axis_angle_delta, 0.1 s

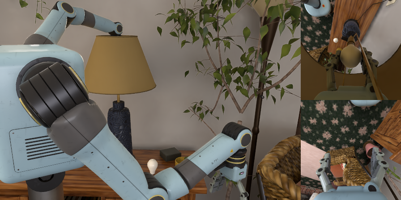R 515 -241 280, 0 0 -100, 0 100 0, 104. L 473 609 580, 4 -2 -100, 19 98 -1, 55. Camera -44 -745 812, 46 85 -27, 88 -47 1

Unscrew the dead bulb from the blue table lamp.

right position: 0.0 0.0 0.0
left position: -0.1 0.0 0.0; rotation: 0.01 0.02 1.00 29.0; gripper: 5.2
